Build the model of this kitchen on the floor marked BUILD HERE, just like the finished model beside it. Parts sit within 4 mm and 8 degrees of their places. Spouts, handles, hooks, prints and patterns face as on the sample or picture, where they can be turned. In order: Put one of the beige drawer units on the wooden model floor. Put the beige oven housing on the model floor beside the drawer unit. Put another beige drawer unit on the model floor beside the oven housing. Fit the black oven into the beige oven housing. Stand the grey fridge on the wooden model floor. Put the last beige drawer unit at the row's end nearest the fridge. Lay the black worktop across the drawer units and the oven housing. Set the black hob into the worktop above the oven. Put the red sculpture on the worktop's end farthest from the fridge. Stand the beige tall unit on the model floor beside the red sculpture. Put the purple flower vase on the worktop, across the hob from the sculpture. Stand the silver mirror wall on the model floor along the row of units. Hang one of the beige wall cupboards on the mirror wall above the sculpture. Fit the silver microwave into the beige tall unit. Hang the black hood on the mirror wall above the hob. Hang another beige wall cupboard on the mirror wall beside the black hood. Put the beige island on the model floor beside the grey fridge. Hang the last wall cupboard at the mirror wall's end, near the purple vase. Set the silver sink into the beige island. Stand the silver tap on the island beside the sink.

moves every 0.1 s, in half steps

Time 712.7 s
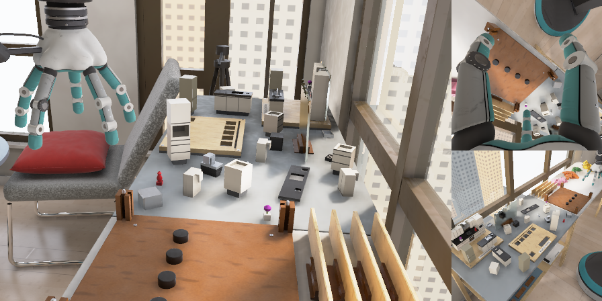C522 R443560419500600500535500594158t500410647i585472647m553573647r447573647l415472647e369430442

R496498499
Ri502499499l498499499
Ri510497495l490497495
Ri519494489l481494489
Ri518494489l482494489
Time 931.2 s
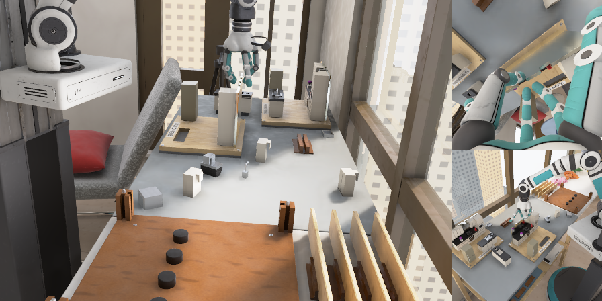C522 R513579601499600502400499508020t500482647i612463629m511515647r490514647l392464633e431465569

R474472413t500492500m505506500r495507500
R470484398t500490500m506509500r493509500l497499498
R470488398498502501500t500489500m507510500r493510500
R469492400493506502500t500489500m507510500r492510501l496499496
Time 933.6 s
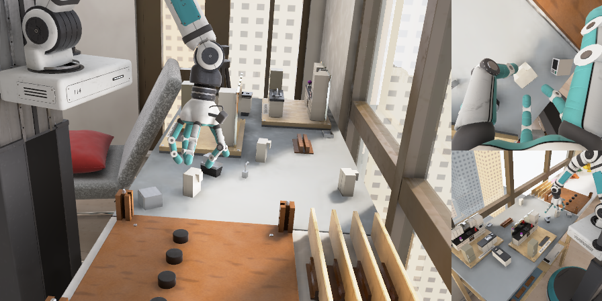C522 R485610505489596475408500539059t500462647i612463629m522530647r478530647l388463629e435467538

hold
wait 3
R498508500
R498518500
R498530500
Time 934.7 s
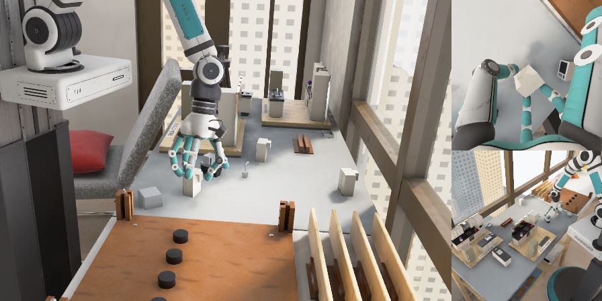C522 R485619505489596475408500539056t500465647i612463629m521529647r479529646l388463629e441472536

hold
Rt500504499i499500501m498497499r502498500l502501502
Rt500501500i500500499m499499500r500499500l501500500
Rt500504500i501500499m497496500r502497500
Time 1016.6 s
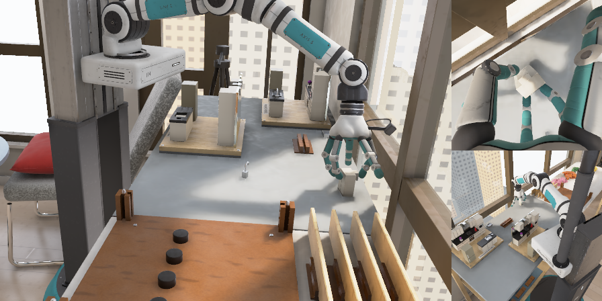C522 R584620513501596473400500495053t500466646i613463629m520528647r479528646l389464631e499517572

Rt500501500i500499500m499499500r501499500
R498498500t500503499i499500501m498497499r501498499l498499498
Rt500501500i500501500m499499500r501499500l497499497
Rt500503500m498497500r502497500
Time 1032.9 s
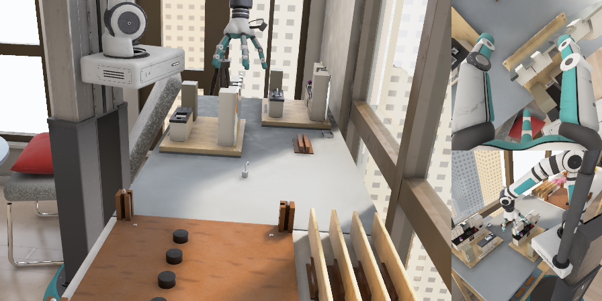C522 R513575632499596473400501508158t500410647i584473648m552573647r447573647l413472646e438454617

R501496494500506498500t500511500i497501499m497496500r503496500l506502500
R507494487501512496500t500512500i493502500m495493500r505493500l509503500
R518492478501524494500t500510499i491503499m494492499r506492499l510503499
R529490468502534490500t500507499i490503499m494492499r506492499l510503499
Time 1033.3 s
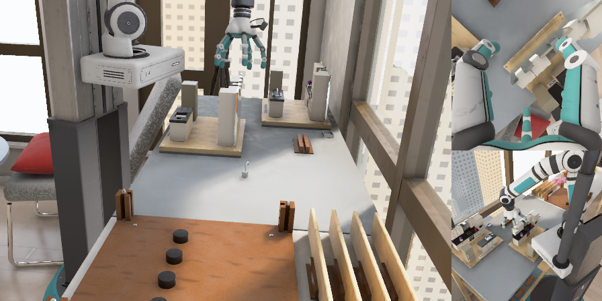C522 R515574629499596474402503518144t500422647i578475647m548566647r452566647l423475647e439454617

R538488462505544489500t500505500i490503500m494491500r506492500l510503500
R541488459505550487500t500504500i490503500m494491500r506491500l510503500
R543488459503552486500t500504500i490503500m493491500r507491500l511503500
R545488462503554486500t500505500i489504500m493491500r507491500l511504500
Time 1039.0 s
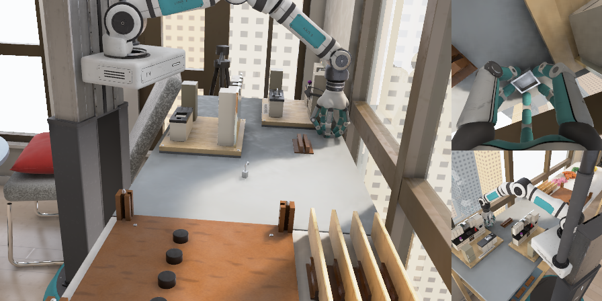C522 R595628620500600500600500499043t500470646i529491647m518524646r483524646l471490646e507513615

Rt500504500m498497500r502497500
Rt500500499i498500499m500499500r500499500l501500500
Rt500503499i492503497m497496498r503496498l507502498
R496496499t500505498i489504496m496494497r504494497l510503497
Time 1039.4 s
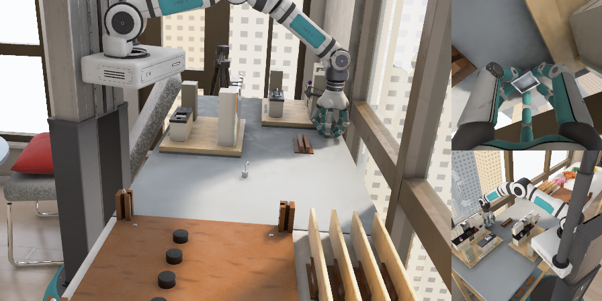C522 R594628620500600500600500499037t500473646i528491646m516521646r484522646l471491647e507513615

R496488499
R498478500
R498474500t500503499r503496498
R496476499l509502497
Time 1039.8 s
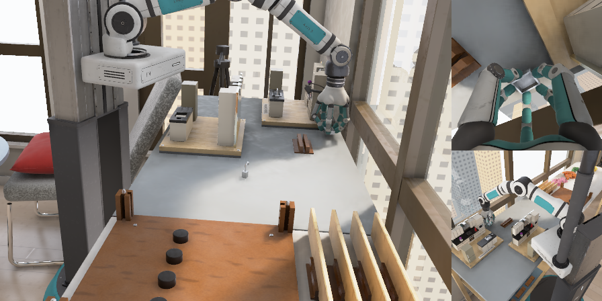C522 R594624620500600500600500499035t500474646i527492646m515521645r485521645l471491647e506510615

R496484499
hold
hold
hold
R499486498
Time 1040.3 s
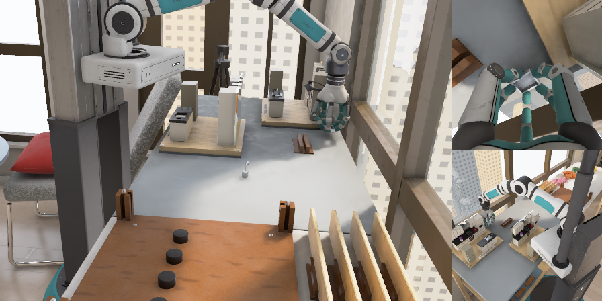C522 R594623620500600500600500499035t500474646i527492646m515521645r485521645l471491647e506509615

R499472498
R498450500
R496430499
R496410499
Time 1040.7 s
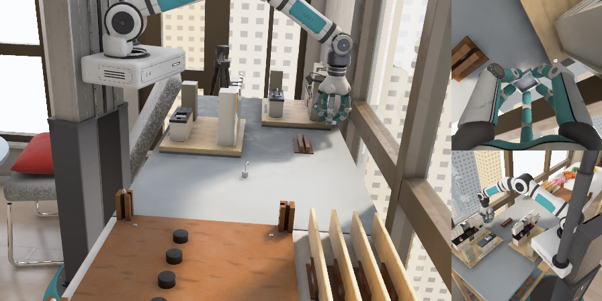C522 R594613620500600500600500499035t500474646i527492646m515521645r485521645l472491647e503504615

R496398499
R495394505
R488396514
R474404529500500502500
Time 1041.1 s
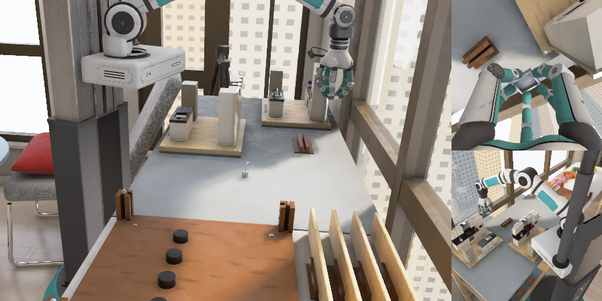C522 R593592621500600500600500499035t500474646i527492646m515521645r485521645l472491647e497493615

R462414544
R451432558500502502500
R442448568
R438464575500502502500
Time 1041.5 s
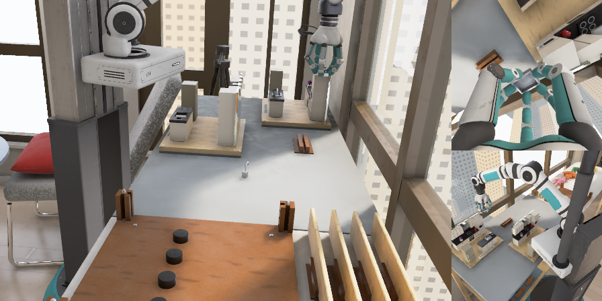C522 R584577634500600500600500498035t500474646i527492646m515521645r485521645l472491647e488481620

R435474579500502502500
R435484581500502502500
R435486581500502502500
R433490580500504502500i491501497m498496499r502496499
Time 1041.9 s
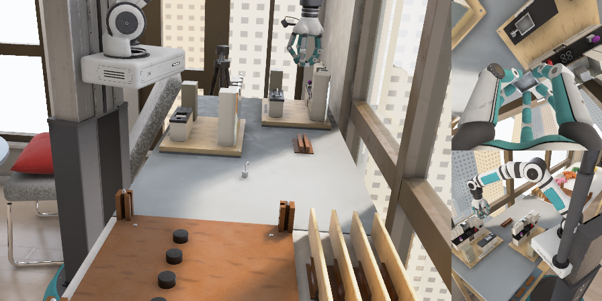C522 R570573652499600499600501496035t500474646i527492646m515521645r485521645l472491647e479474626

R433492580
R433494580
R435498581500502502500
R435502581
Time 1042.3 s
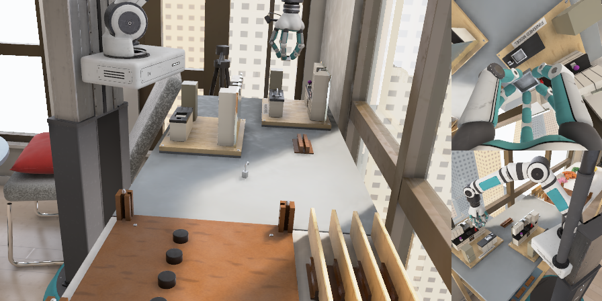C522 R556572670498600498600502494035t500474646i527491646m515521646r485521646l471491647e472470632

R435502581500502500500
R439502571500502500500
R449502557501502502500
R466502539501502502500
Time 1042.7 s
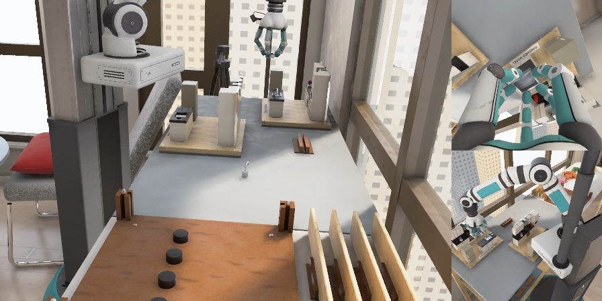C522 R544573686497600498600503493035t500474646i527491646m515521646r485521646l471491647e467468638

R480500524
R489498512
hold
hold
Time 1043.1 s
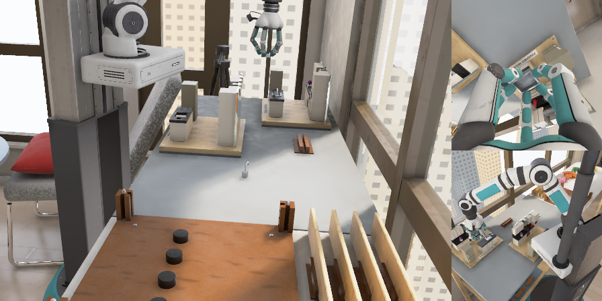C522 R542573689497600498600503492035t500474646i527491646m515521646r485521646l471491647e466468639

hold
B500498500
B500491500
B499481500
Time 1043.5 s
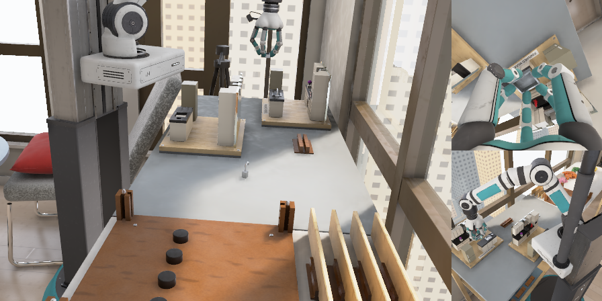C522 R541574688497600498600503492035t500474646i527491646m515521646r485521646l471491647e465468638

R496496493 B499471500
B498462500
B498454500
Ri491503497r501495498 B498447500
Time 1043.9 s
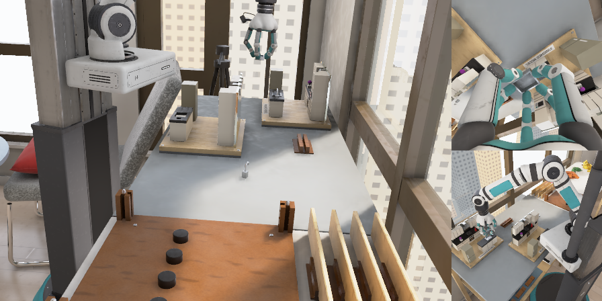C522 R534573671497600498600503492035t500474646i527491646m515521646r485521646l471491647e459468623

B498442500
B498437500
B497434500
B497432500
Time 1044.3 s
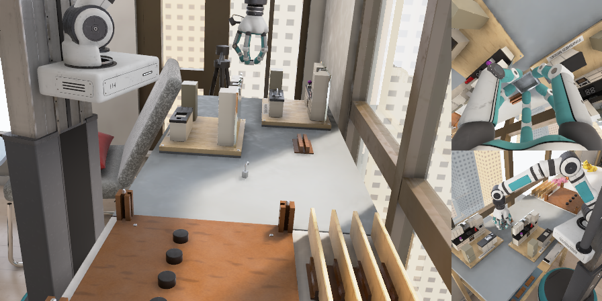C522 R523573645497600498600503492035t500474646i527492647m515521646r484520646l471491647e448468598

B497432499
B498432500
B498435500
B497439500
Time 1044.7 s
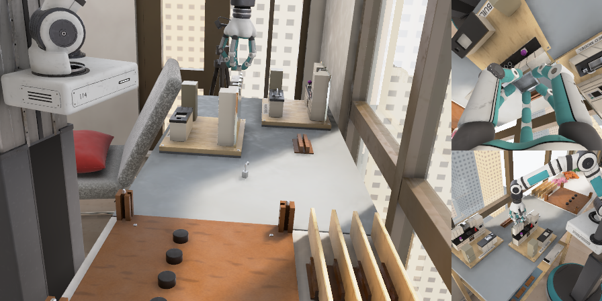C522 R511573618497600498600503492035t500474646i527492647m515521646r484520646l471491647e437468571

Ri491502496m499495498r502496498 B497444500
B498450500
B499458500
B499467500
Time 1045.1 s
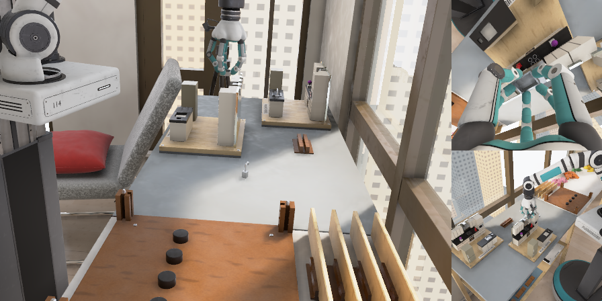C522 R503573599497600498600503492035t500474646i527491647m515520646r485520646l471491647e428469551

B499476500
B499485500
B500493500
B501489500
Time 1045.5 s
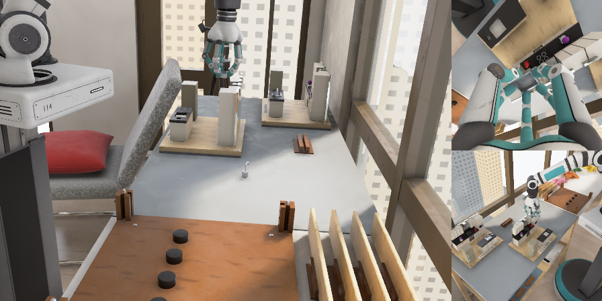C522 R501573594497600498600503492035t500474646i527491647m515520646r485520646l471491647e425469544

B502476500
B504460500
B505450500
B505447500
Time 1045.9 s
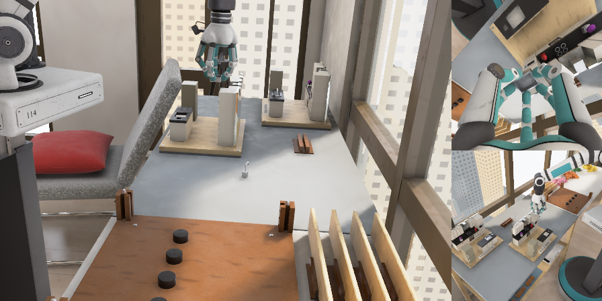C522 R495573576497600498600503492035t500474646i527491647m515520646r485520646l471491647e420468529

B504452500
Ri491502496m498496498r503497498 B503464500
B502480500
hold
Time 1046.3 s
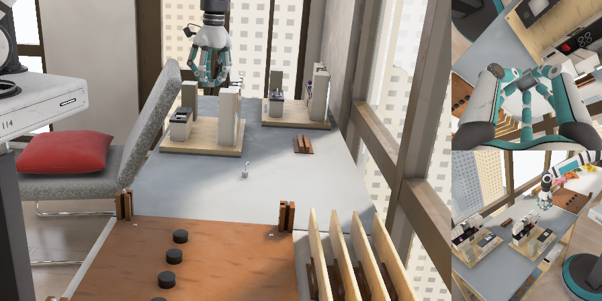C522 R492573563497600498600503492035t500474646i527491646m515520646r485521645l471491647e416469514

hold
hold
hold
Rr501497499
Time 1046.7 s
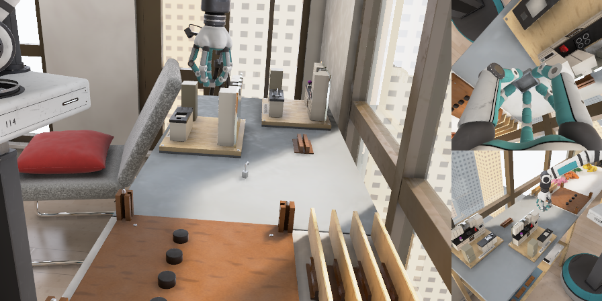C522 R492574565497600498600503492035t500474646i527491646m515520646r485521645l471491647e416469515

hold
hold
hold
hold
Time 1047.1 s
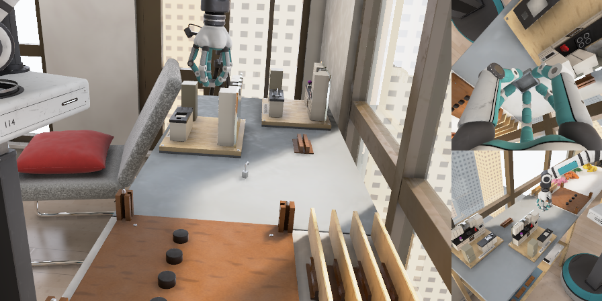C522 R492573564497600498600503492035t500474646i527491646m515520646r485521646l471491647e416468514

hold
hold
R491504504
R482512514500500498500
R470524530503500497500
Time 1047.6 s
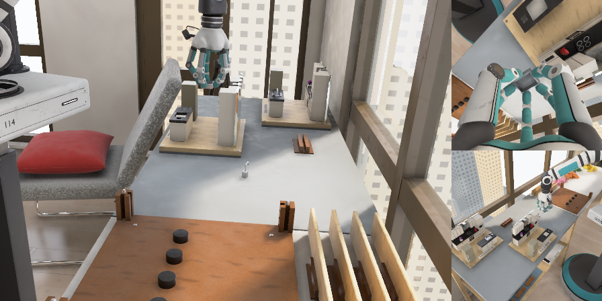C522 R490576567498600498600502492035t500474646i527491646m515520646r485521646l471491647e416468515

R460534544503500495500
R449546557503500495500
R441554564504500493500
R439556565506500493500
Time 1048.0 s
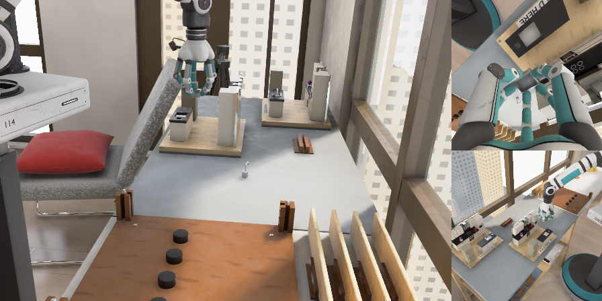C522 R479587580502600501600498492035t500474646i527491646m515520646r485521646l471491647e413470521

R441554564506500493500
R450546554
R461540542503498497500
R477530525
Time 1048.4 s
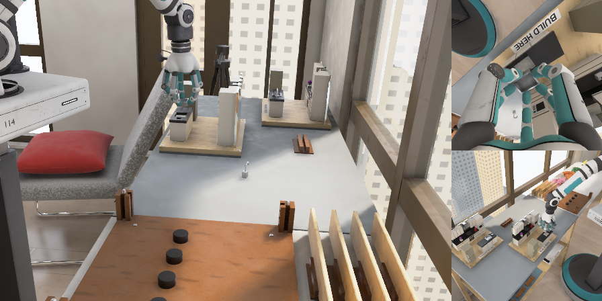C522 R470597591505600503600495493035t500474646i527491646m515520646r485521646l471491647e412472528

R487522509502500499500
R496510501
hold
hold
Rt500504498m499497499r500496499l510501496
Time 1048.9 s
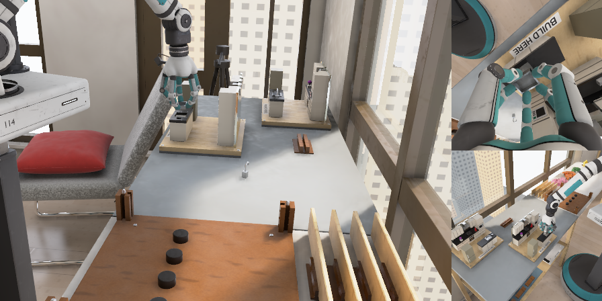C522 R469599592506600504600495492035t500474646i527491646m515520646r485521646l471491647e412473529

hold
hold
R498510500
R498522500500502498500
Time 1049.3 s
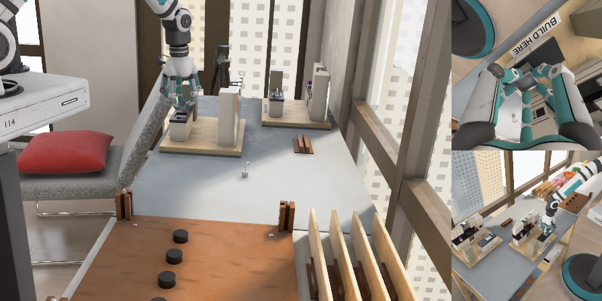C522 R469600592506600504600495492035t500474645i527492646m515521646r484521646l472491647e412474530

R500522500
R499514498
R499508498
R499506498
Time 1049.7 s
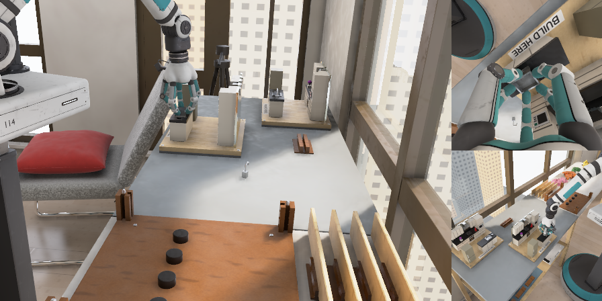C522 R469604592506600504599494491035t500474645i527492646m515521646r484521646l472491647e413475531

R497502497r502497499
R495500497
R495500497498500501500
R497500495497500503500
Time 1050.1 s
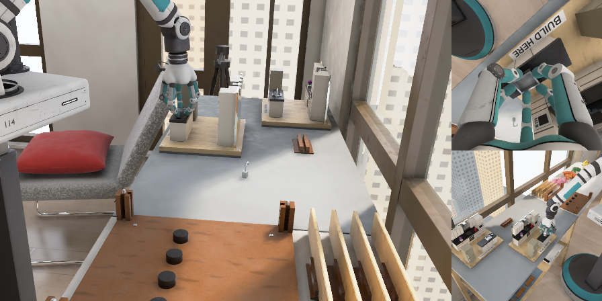C522 R469605592506600503599494492035t500474645i527492646m515521646r485521646l472491647e413476531

R499500498496498507500m499496498l509503496
R500500500493498511500
R500500500494500509500
R500500498494500507500
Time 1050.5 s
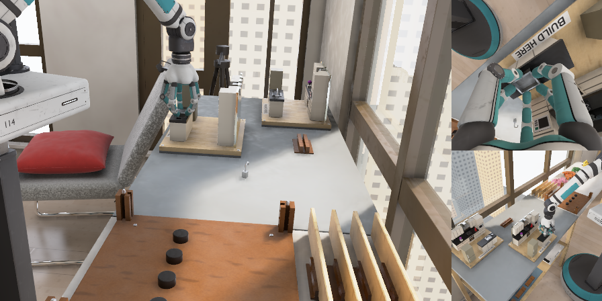C522 R469605592500600499600500492035t500474645i527492646m515521646r485521646l472491646e415478533

R500500498497500505500
hold
hold
hold
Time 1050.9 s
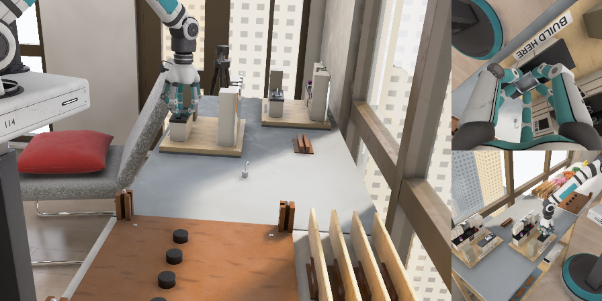C522 R469605592497600498600502492036t500474645i527491646m516521646r485521646l471491646e416479533

Rt500501499i495501498m499498499r501498499l505501498
Rt500499500i499500500m500499500r500499500l501500500
Ri501500500m500501500r500501500l499500500
Ri501500500m501501500r499501500
Rt500499500i501500500m501501500r499501500l499500500
Ri501500500m501501500r499501500
Rt500496500i504498500m502503500r497503500l496499500
Rm502503500r498503500l497499500
